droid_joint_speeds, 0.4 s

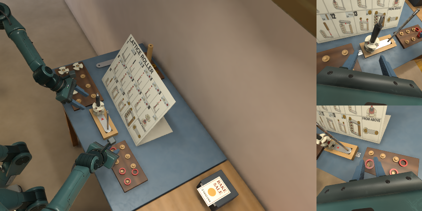R joints 106 69 -120 112 -107 30 22, 533 -264 88, 61 35 -71, 49 -87 0, 27. L joints 102 28 -113 112 -133 46 74, 517 6 97, 60 -38 -70, -54 -84 0, 62. Torso joints 319. Base. Camera 310 -730 1131, 39 45 -81, 85 -50 13

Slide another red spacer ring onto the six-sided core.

[0.22, -0.33, 0.18, 0.24, -0.16, 0.39, 0.67, 1.00, 0.25, 0.42, -0.42, -0.01, 0.68, -0.87, -1.27, 0.44, 0.000, 0.000, 0.000, 0.000]
